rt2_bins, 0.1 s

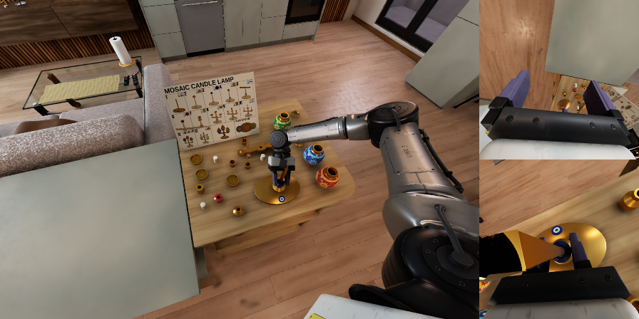R 340 -382 87, -57 47 -68, 64 77 0, 36. L 420 310 445, 0 0 -100, 93 -36 0, 94. Base. Camera 212 -46 748, 40 -36 -84, -66 -75 0

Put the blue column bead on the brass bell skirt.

0 128 128 128 128 128 128 100 128 128 128 128 128 128 0 128 128 128
